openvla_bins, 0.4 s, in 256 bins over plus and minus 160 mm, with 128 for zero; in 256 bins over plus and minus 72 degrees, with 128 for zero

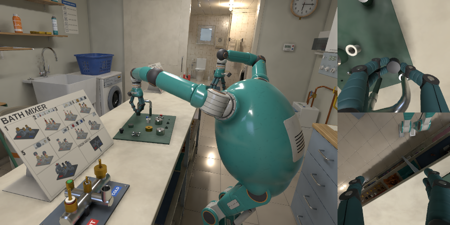R 333 -149 1404, -4 94 33, -73 20 -66, 126, tips 0 -75 146, 12 74 147, -12 74 147. L -208 -20 1363, -3 95 30, -85 -18 50, 22, tips 0 21 145, 12 -17 146, -12 -18 146. Base. Camera 501, 5 -94 -33

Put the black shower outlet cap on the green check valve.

128 128 128 128 128 128 255 128 128 128 128 128 128 128 128 128 128 128 128 128 128 128 13 128 128 128 128 128 128 128 128 128 124 139 133
